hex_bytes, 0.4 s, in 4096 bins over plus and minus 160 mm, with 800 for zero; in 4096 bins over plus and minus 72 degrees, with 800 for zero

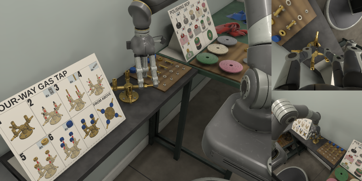R 27 596 904, 2 100 -6, 22 -6 -97, 5, tips 0 -16 175, 30 103 173, 0 12 177, -30 99 175. Base. Camera 727, 0 61 79, 100 0 0

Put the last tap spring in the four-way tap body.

8068028388017FC7FBFFF800800800800800800800800800800800800800800800
